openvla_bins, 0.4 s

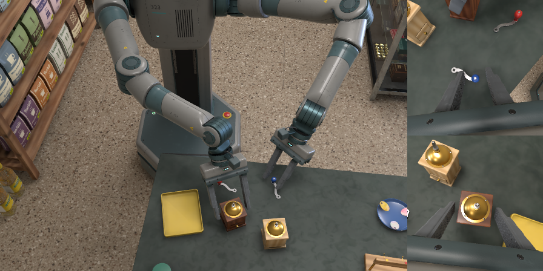R 86 222 1264, 20 90 40, -94 28 -17, 86. L 225 144 1362, -34 80 49, -66 -58 47, 45. Camera 1201, -3 -60 -80

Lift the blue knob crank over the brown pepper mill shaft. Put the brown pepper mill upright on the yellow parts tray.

128 128 128 129 128 128 109 128 128 128 128 128 128 0
